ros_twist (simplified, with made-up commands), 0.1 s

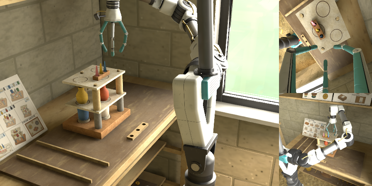R 539 -253 359, 4 2 -100, 49 -87 0, 67, tips 0 -40 199, 34 20 199, -34 20 199. Base. Camera -350 1142 887, 43 -80 -41, -88 -47 -2

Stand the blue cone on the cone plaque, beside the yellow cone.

twist: {linear: {x: -0.018, y: -0.081, z: 0.040}, angular: {x: -0.03, y: 0.06, z: 0.00}}
gripper: {position: 0.069}
thumb: {thumb_x: 0.000, thumb_y: 0.000, thumb_z: 0.000}
index: {index_x: 0.000, index_y: 0.000, index_z: 0.000}
middle: {middle_x: 0.000, middle_y: 0.000, middle_z: 0.000}
cmd_vel: {linear: {x: 0.000, y: 0.000}, angular: {z: 0.00}}
